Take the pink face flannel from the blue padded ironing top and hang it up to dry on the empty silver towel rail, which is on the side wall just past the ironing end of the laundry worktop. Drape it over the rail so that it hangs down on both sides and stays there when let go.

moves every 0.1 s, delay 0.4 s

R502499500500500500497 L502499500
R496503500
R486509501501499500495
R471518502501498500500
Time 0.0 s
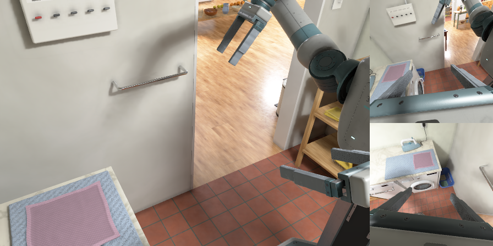C536 R534600474447583481484513598128e593573563 L566610364463550578591503541128e622645274

R458527503501497500494
R448534502501496500500
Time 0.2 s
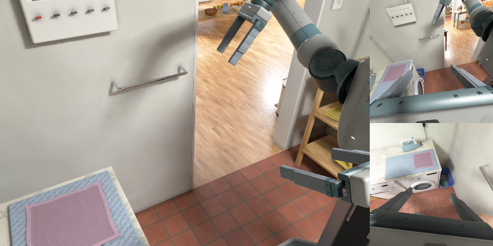C536 R534600474447583481484513598125e593574563 L566610364463550578591503541128e622645274

R443538501502496500494
R441540499503496501500
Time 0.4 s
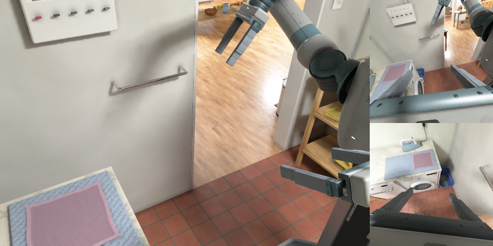C536 R531603474448583481483512598120e590576563 L567610364463550578591503541128e622645274

R441542496503496501494
R442542493502496501500
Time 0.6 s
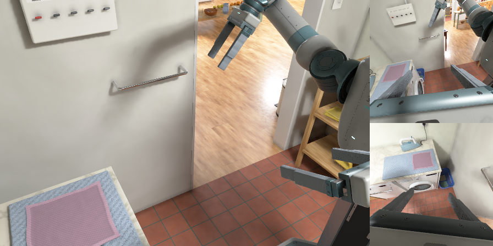C536 R522608475448583480482512598114e585581563 L566610364463550578591503541128e622645274

R442543491502496501494
R442544489502496501500
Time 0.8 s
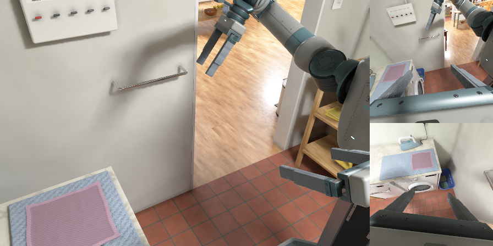C536 R513614475449584479479511597108e579586562 L566610364463551578591503541128e622645274

R442544486502496501494
R443545484502496501500
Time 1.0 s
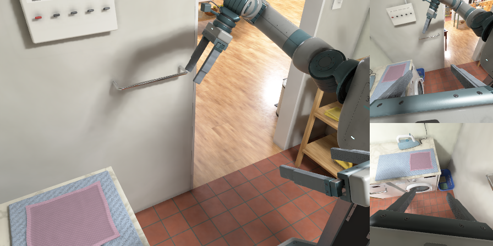C536 R506619474450584479477510597102e576588561 L566610364463551578591503541128e622645274

R444545481502496501493
R446545478503495500500
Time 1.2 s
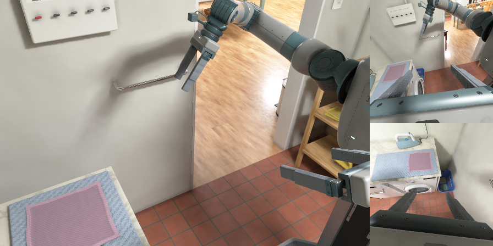C536 R496626473450584479475509596096e570594559 L567610364463550578591503541128e622645274

R447544475503495500494
R448544473503495501500
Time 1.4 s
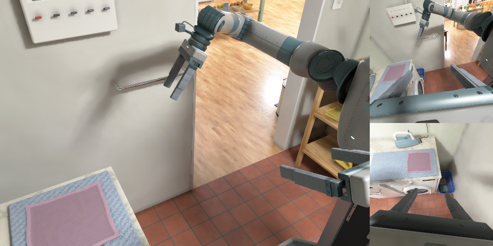C536 R485635470451584478472508596090e558609553 L566610364463551578591503541128e622645274

R449544471502496501494
R450544470502496501500
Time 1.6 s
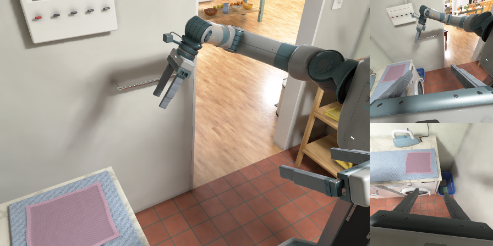C536 R478640468451585478470508595083e555614551 L566610364463551578591503541128e622645274

R450544469502496501494
R450544469503495501500
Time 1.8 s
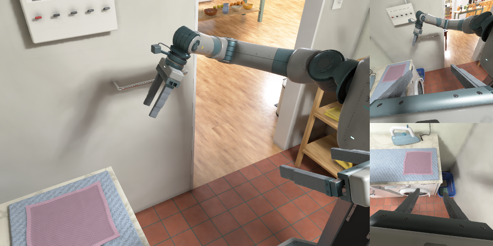C536 R469648465453585478468506594077e548623544 L566610364463551578591503541128e622645274

R450544468503495501493
R449543468502495501500
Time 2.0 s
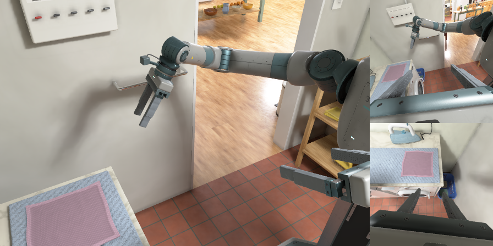C536 R461655460453585478465505594071e543630537 L566610364463551578591503541128e622645274

R449543469502496501495
R451542470502496501500
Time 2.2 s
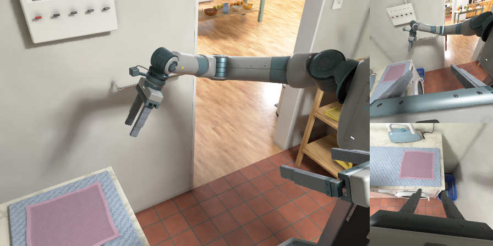C536 R451664455454586478462504593065e536638527 L566610364463551578591503541128e622645274

R453540471502496502497
R459535475502496502500
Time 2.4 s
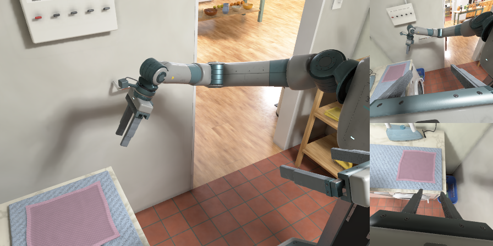C536 R443671450455586477460503591058e532642519 L566610364463551578591503541128e622645274

R467527480
R478518486501498501500
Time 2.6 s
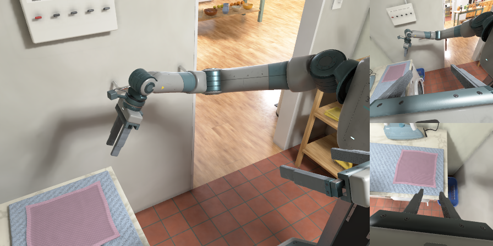C536 R434679445456587477458502591053e529645511 L566610364463551578591503541128e622645274

hold
hold
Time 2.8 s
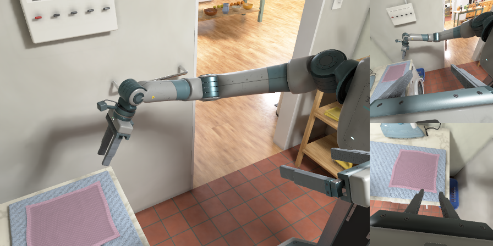C536 R427685441456587477455501589050e526646503 L566610364463551578591503541128e622645274

hold
hold
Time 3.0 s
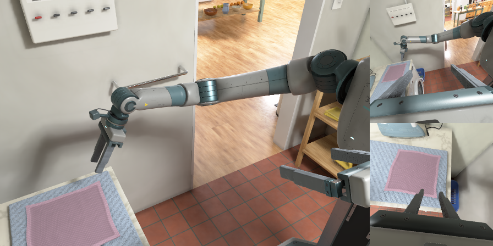C536 R423688439456587477454500589050e525647500 L566610364463551578591503541128e622645274

hold
hold
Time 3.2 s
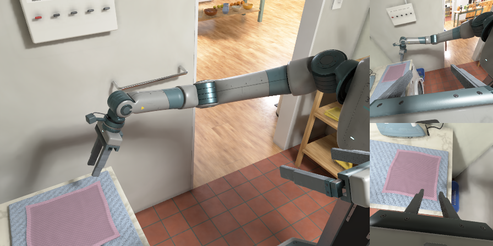C536 R421690437456587477454500589050e523647496 L566610364463550578591503541128e622645274

hold
hold
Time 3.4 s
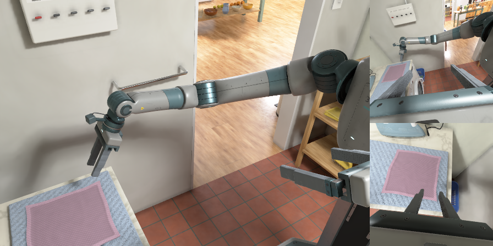C536 R421690437456587477454500589050e523647496 L567610364463550578591503541128e622645274

R503497500
hold
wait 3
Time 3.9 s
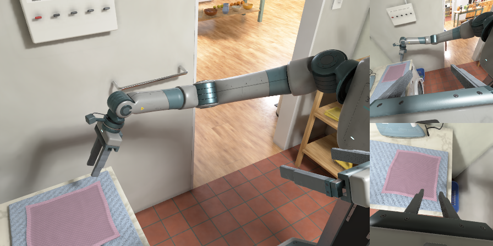C536 R421690437456587477454500589050e523647496 L566610364463550578591503541128e622645274

R499508498
R496518497
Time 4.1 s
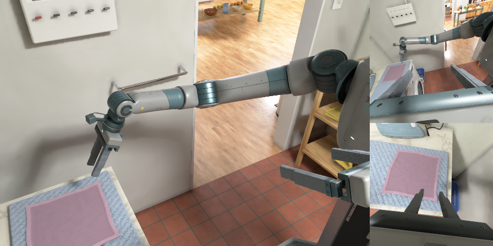C536 R422690437456587477454500589050e523647496 L566610364463550578591503541128e622645274

R493530495
R490536494
R490538494
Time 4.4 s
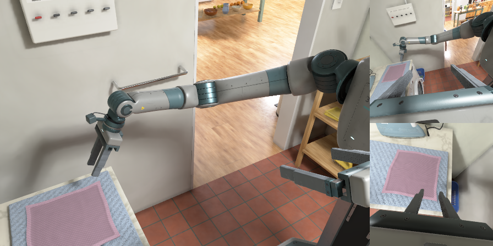C536 R422690437456587477454500589050e523647496 L566610364463550578591503541128e622645274

R490537495
R493531497
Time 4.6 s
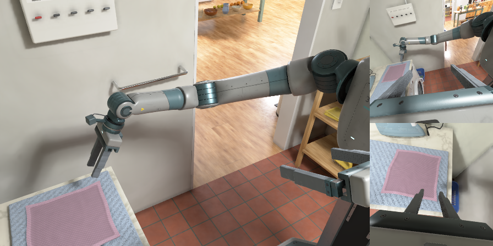C536 R421692437456587477454500589050e523647495 L567610364463550578591503541128e622645274

R496525498
R499519499
